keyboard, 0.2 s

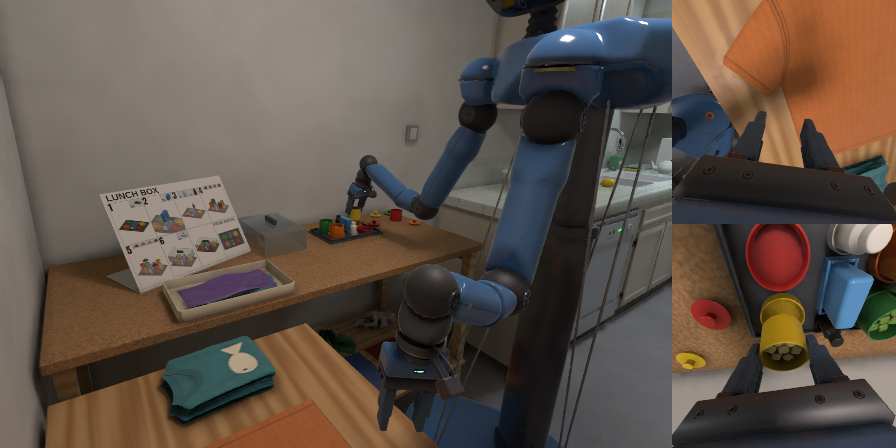R 89 430 1640, -22 94 26, -76 0 -65, 57. L 113 467 490, -12 99 -1, -99 -12 -10, 47. Base. Camera 516, 1 29 96, 100 -2 0

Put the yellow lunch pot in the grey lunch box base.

R> d1 f7 s5 q1 x3
